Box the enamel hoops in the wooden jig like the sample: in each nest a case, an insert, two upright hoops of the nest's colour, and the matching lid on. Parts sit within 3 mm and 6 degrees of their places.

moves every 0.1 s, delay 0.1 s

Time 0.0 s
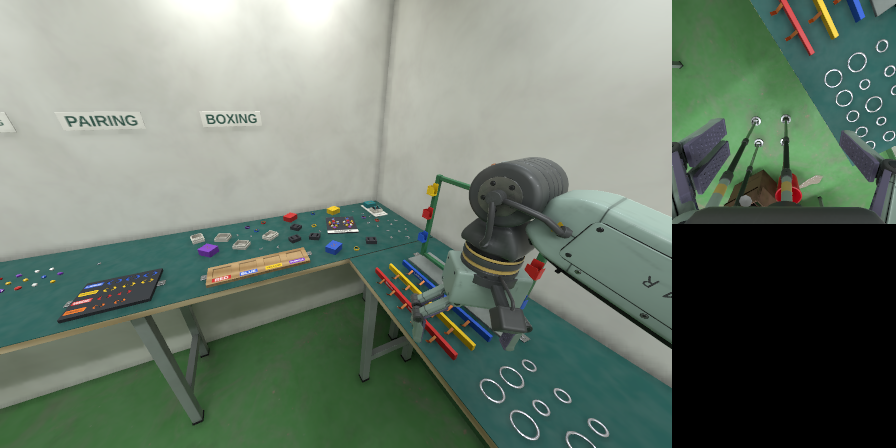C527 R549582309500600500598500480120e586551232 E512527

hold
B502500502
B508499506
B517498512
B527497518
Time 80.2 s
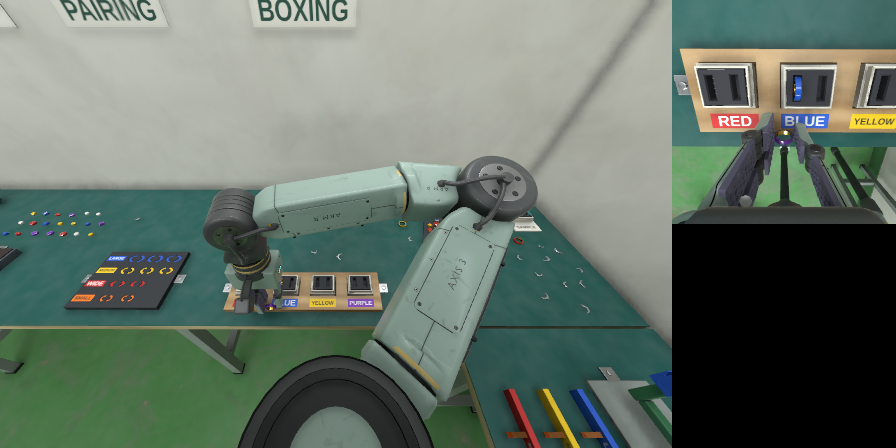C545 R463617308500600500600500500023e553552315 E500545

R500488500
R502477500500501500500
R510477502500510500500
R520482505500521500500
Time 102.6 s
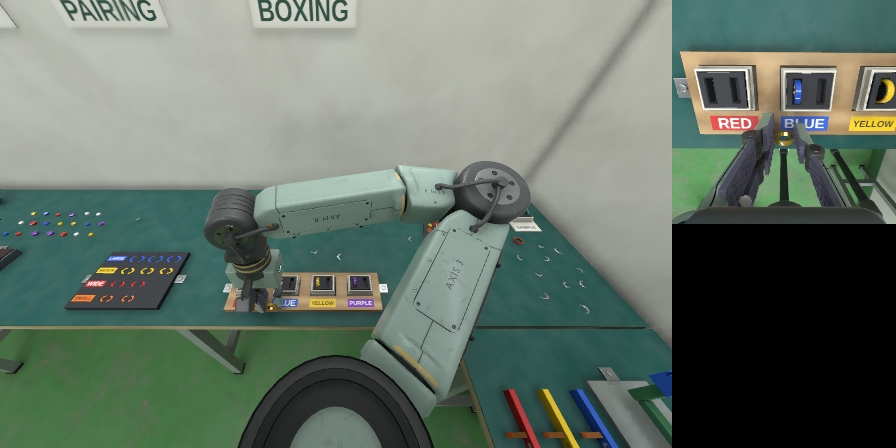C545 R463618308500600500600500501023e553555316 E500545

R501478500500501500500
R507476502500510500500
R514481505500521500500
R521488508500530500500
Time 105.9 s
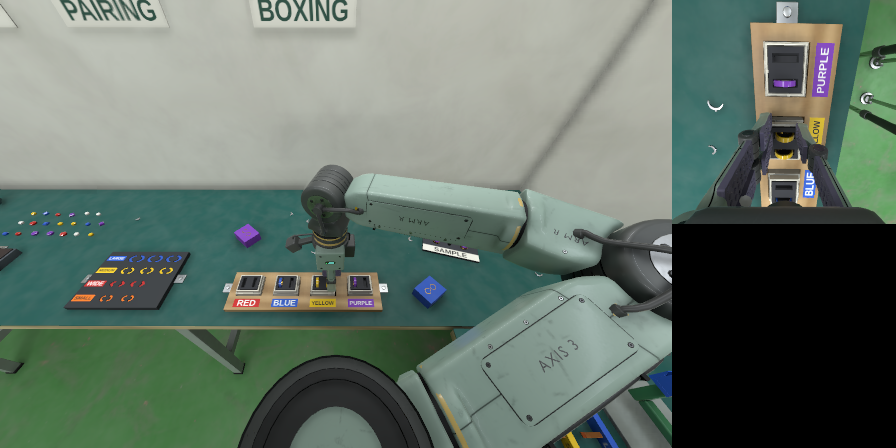C545 R497615321500600501502501400031e578551282 E500545

R501494502499499500500
R503484504499498500500
R511480516500493499505
R523483532501486498500
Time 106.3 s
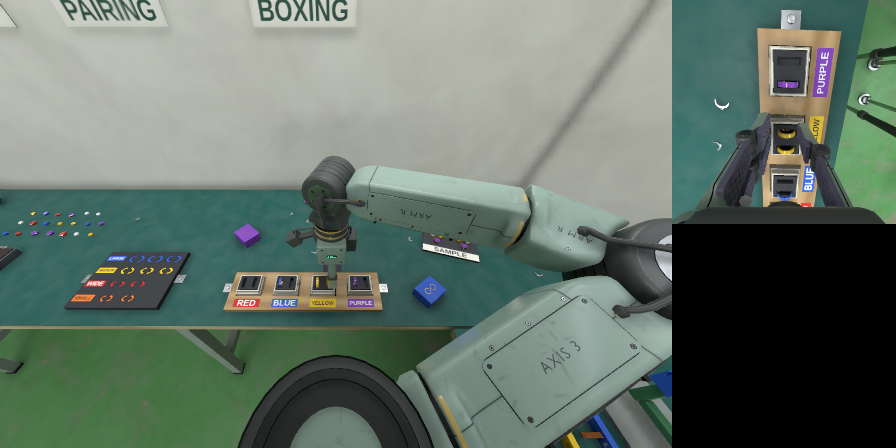C545 R498611322500600500504500400032e578550282 E500545

R532490545500482498500
R536494550500481498500
R537496552501481498500
R537497552502481497500
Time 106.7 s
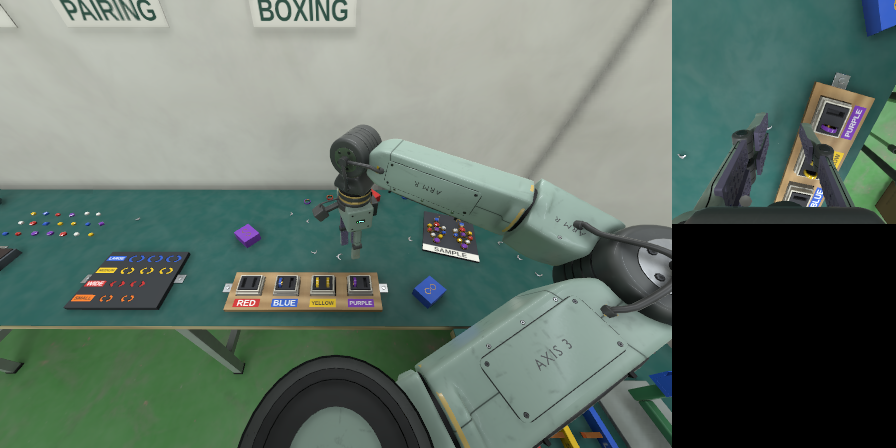C545 R511606341502600500530500405037e579554283 E500545

R537498552502481497500
R537499552502481497500
R538500553502481498500
R538500554502481498500
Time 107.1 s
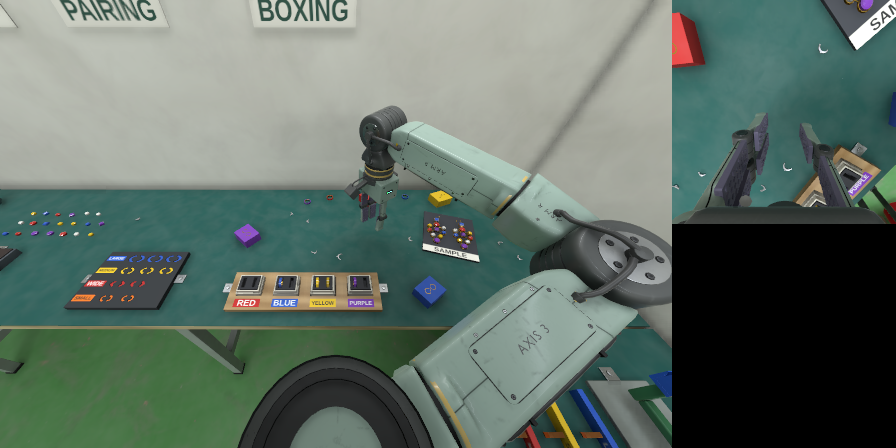C545 R527605363505600503555500416037e577558289 E500545

R537501553502482498500
R538501553503481497500
R538502553503481498500
R537502553503481498500
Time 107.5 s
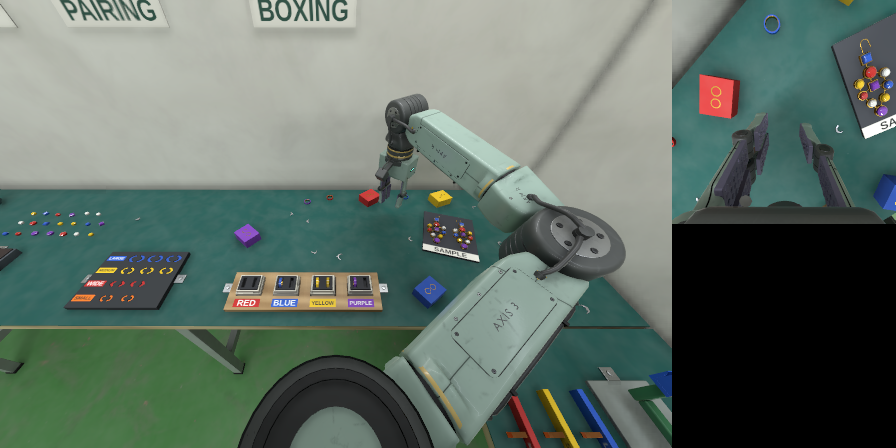C545 R543606385506600506575500434037e573560298 E500545

R537504553504480498500
R535505551504479498500
R529507542503482498500
R518510527503487498500
